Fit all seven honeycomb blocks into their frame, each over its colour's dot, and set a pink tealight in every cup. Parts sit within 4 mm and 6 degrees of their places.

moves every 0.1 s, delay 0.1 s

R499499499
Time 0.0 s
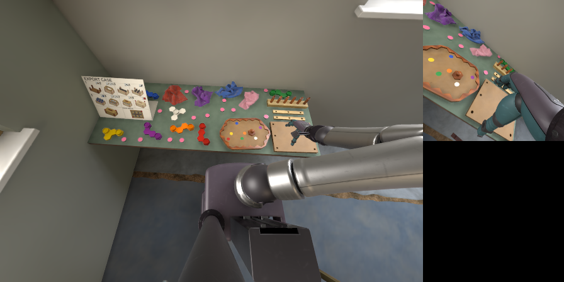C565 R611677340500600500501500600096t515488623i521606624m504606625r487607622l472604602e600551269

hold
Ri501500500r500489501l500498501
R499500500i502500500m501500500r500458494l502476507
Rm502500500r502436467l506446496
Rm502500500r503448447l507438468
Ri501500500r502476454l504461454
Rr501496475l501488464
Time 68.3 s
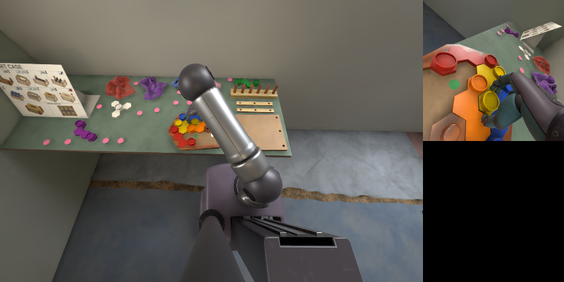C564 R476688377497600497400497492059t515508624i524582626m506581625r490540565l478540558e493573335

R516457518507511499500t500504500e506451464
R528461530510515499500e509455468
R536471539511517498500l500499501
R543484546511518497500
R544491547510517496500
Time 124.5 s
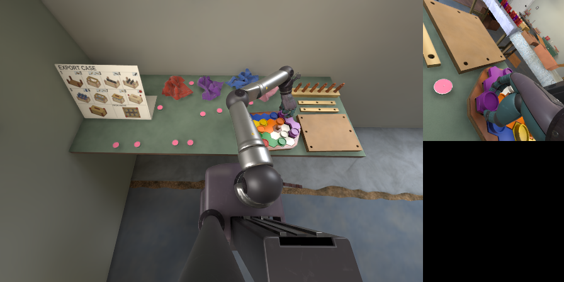C565 R615684382500600496552497415039t515519624i524573625m506573625r490542556l478542551e529623352

R501504499
R500504498
R498503498
R498503498
R498504498
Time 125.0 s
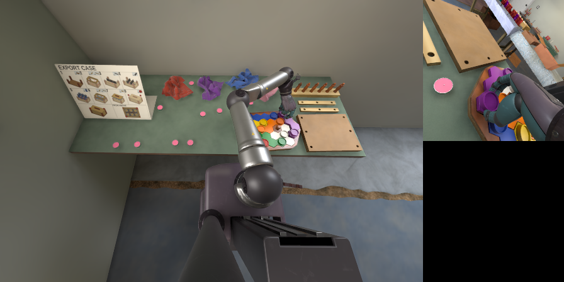C565 R615686382499600496552498415039t515519624i524573625m506573625r490542556l478542551e529623352

R500505498
R501505499
R501505500
R501505500
R500504499
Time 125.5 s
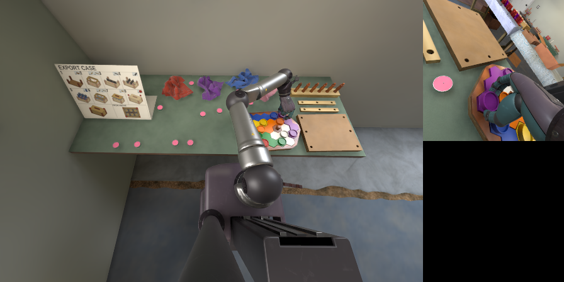C565 R615689382499600496552498415039t515519624i524573625m506573625r490542556l478542551e530624352

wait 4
Rt501513498i499493499m500494499
Rt500504500i500497500m500498500
Rt500499500i500501500m500501500
Rt500497500i500503500m500503500
Rt500495500i500505500m500505500
Rt500493500i499508500m500509500r500500503l500498504
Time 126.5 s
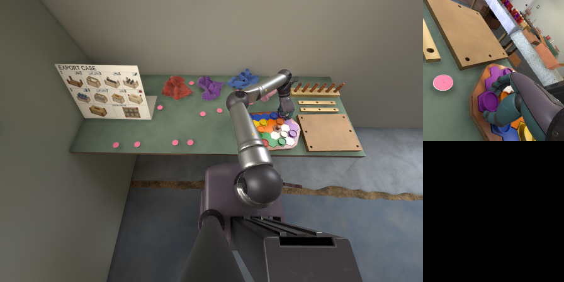C565 R615689381499600496552497415047t515515625i524577626m506577626r490542556l478542551e529624352

R501500499t500495500i499506500m500506500r500499504l500499503
Rt500498500i500503500r500498507l501498506
R501499499r500500504l501500503
R500493499r500500504l500500503
R500485499l500500502
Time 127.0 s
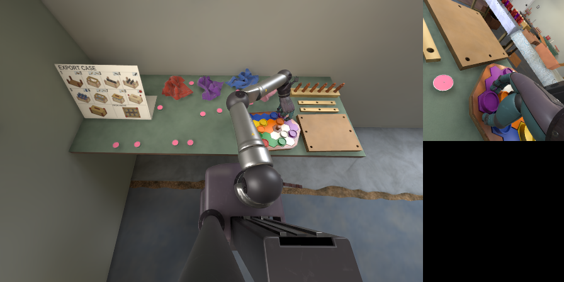C565 R615689381499600496552497415055t515512625i524582626m506582626r490541563l478540557e530624352

R500472499501500500500r500500502
R501463499502500500500r500500502e493483500
R501464499502500499500l501500501
R500472499502501499500r500499501
R500484499r500499501
